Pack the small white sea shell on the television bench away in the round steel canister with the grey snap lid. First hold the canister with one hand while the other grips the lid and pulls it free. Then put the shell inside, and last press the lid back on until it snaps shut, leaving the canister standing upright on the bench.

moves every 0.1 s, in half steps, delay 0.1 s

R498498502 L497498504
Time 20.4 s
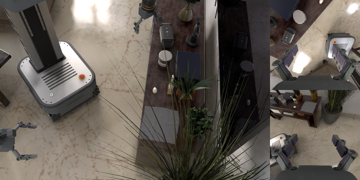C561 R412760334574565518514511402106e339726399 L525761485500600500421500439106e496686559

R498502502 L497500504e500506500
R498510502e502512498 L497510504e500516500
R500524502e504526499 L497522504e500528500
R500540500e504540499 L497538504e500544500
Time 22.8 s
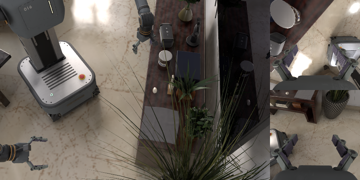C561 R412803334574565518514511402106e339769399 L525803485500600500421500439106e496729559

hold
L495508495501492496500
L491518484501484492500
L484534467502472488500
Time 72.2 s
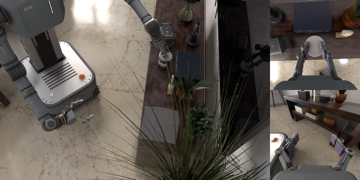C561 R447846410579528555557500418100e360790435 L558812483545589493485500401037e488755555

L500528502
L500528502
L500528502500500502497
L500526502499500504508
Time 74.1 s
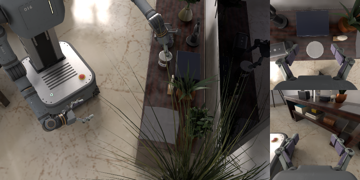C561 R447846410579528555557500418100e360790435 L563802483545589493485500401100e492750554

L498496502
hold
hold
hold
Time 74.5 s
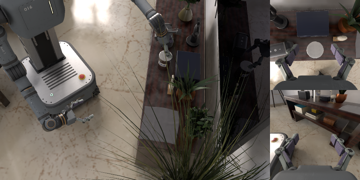C561 R447846410579528555557500418100e360790435 L563802483545589493485500401100e492750554

hold
hold
hold
hold
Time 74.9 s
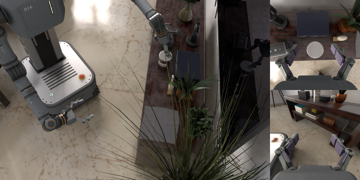C561 R447846410579528555557500418100e360790435 L563802483545589493485500401100e492750554

hold
hold
hold
hold
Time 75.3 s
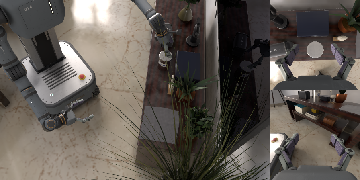C561 R447846410579528555557500418100e360790435 L563802483545589493485500401100e492750554

done
